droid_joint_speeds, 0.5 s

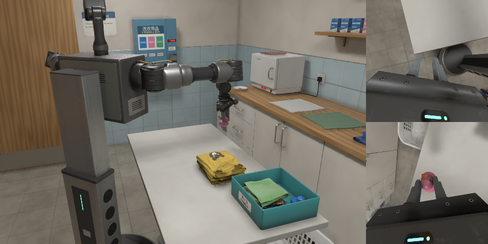R joints 90 43 -102 80 -72 -6 48, 613 -383 971, 17 -4 -98, -97 17 -17, 30. L joints 96 64 -117 126 -42 -6 76, 437 277 981, 20 -43 -88, -94 -35 -4, 30. Torso joints 820. Base. Camera -912 -930 1533, 83 45 -34, 47 -88 -2

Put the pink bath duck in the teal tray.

[0.04, 0.52, 0.05, 0.47, -0.10, -0.08, 0.15, 0.77, -0.01, 0.00, 0.00, 0.00, 0.01, 0.00, -0.01, 0.73, 0.002, 0.000, 0.000, 0.000]
